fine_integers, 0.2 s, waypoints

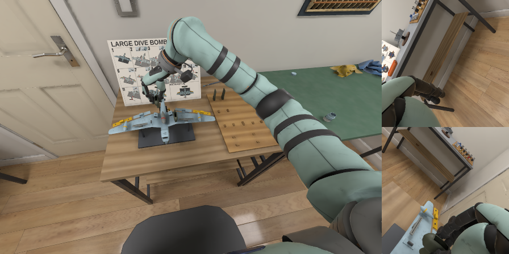R 499 30 1039, 0 1 -100, 14 99 1, 8, tips 13 28 105, 21 48 106, 5 50 105. L 147 556 903, -21 -1 -98, -15 -99 5, 81, tips 13 10 103, 18 -89 104, 3 -90 105. Base. Camera 148 -13 1338, 59 -13 -80, -18 -98 3
49857,2951,103892,-2195,-31312,-213,800,1264,2847,10510,2110,4848,10623,485,4966,10527,14747,55590,90311,30854,-2383,-3324,8060,1273,1034,10331,1780,-8905,10425,342,-8954,10525,0,0,0

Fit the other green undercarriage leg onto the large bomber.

48923,6244,102940,-2549,-31377,-303,0,1579,4328,10015,1874,3920,10284,459,4424,10306,14721,55608,90304,30851,-2384,-3321,8060,1272,1034,10331,1782,-8905,10425,342,-8954,10524,-5,2,0
